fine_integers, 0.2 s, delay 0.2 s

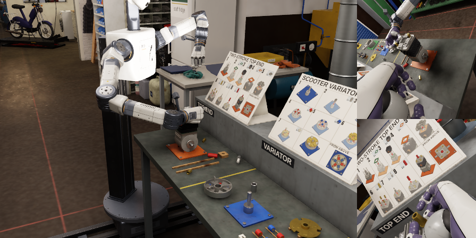R 535 -260 227, -41 90 -18, 91 42 2, 11, tips 17 28 107, 17 66 108, 7 43 74, -10 40 66, -22 39 59. L 390 93 323, 0 0 -100, -21 98 1, 15, tips 17 -26 106, 17 -68 107, 7 -43 74, -10 -40 66, -22 -40 59. Base. Camera 1137 -1717 787, -40 84 -36, 91 43 -1
53477,-26010,22657,-9749,-15509,-8398,1113,1749,2838,10651,1733,6574,10801,656,4329,7434,-965,4019,6560,-2177,3888,5929,38958,9253,32273,3321,-31225,-77,1465,1660,-2611,10630,1713,-6823,10726,651,-4330,7387,-954,-3997,6609,-2167,-3951,5918,0,0,0

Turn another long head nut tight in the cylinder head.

53408,-26418,22254,-6766,-21941,-3389,1093,1746,2848,10650,1730,6622,10803,652,4324,7442,-979,4018,6537,-2149,3885,5927,39028,9274,32257,3321,-31218,-74,1460,1661,-2595,10631,1679,-6824,10721,649,-4337,7369,-959,-4008,6609,-2140,-3950,5884,4,10,1
